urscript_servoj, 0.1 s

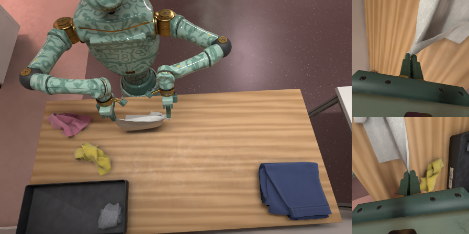R joints 108 23 -91 104 -131 107 -41, 507 -58 208, 26 -1 -96, 96 -4 26, 3. L joints 108 54 -95 126 93 -93 11, 516 211 204, 53 -2 -85, -85 3 -53, 3. Torso joints 279. Base. Camera 882 211 1108, -36 3 -93, 10 99 0
servoj([1.8929, 0.4010, -1.5851, 1.8106, -2.2882, 1.8735, -0.7136]) # right
rq_move(249) # right
servoj([1.8936, 0.9480, -1.6602, 2.1937, 1.6205, -1.6210, 0.1838]) # left
rq_move(248) # left
set_torso([0.279])
set_base([0.000, 0.000, 0.0000])

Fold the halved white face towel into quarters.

servoj([1.8601, 0.3914, -1.6124, 1.7854, -2.3447, 1.8227, -0.6978]) # right
rq_move(253) # right
servoj([1.8393, 0.9287, -1.6631, 2.1319, 1.5543, -1.5726, 0.1375]) # left
rq_move(255) # left
